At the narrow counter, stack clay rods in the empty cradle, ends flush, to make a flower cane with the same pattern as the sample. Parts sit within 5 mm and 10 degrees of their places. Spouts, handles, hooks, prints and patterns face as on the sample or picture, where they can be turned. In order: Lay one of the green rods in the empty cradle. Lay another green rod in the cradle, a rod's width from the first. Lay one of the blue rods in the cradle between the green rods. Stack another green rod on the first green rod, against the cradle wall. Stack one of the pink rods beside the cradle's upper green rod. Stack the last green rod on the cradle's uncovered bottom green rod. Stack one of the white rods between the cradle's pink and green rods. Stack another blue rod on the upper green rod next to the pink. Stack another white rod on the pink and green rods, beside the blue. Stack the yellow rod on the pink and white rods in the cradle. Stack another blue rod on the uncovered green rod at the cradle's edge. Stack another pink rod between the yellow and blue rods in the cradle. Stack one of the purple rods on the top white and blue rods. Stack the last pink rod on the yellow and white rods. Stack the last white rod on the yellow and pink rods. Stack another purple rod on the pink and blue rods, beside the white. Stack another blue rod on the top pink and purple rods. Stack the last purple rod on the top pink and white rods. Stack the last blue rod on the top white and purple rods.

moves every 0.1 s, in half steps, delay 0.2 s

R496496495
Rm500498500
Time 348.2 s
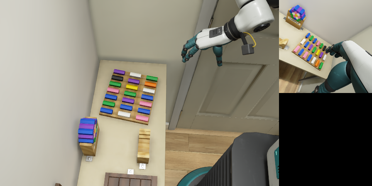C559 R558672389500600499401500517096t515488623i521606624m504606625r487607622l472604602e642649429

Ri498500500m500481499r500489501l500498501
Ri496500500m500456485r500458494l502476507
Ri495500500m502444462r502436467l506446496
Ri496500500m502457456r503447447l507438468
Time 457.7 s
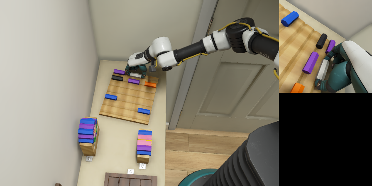C559 R503754433500600497402500521033t515512625i515578625m506543574r490540566l478540559e596666412

R501452478t500508499i501492499
R500446453502498501500m500500497r500500497
R502454417500496500500m500500497r500500497l500500498
R503468390500494500500m500500497l500500498
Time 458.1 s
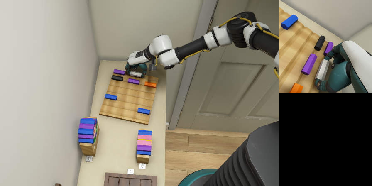C559 R503749432499600497402500521032t515513624i515577625m506543572r490540564l479540557e596660415

R503476380498494499500m500500497r500500497l500501498
R503478380500494500500
R503478382500494500500m500500497r500501498l500501498
R503476380500494500500
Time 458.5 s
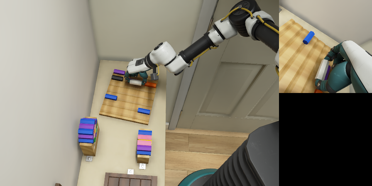C559 R503742410500600498401500517032t515513624i515577625m506543568r490540560l478540554e597654418

R508474383498494499500
R513472382498494499500t501507500m500501499r500501498
R519470384500494500500
R523468387500494500500
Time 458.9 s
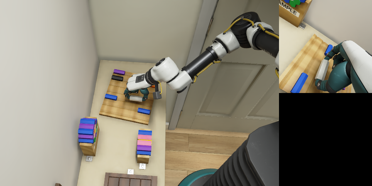C559 R504739389500600498401500514032t515513624i515577625m506543565r490541559l478541553e600664414

R524468388500494500500
R524468388500494500500
R522470397500494500500
R520474407
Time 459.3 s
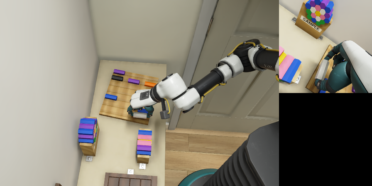C559 R508733367500600498400500510033t515513625i515577625m506544565r490542557l478541552e606684400

R514488431498496499500
R509496452
R505500476
hold
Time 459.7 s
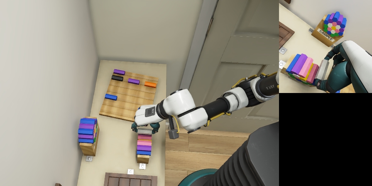C559 R512728348500600497400500506033t515513625i515577625m506544565r490542557l478541552e609701374

hold
R500498497
hold
R500508497
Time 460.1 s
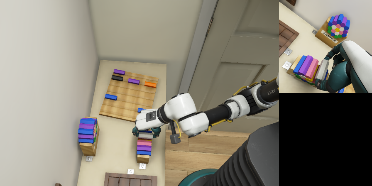C559 R513728345500600497400500506033t515513625i515577625m506544565r490542557l478541552e610703369

R498528499
R498536499
R498530499
R498516499t500504500i500496500
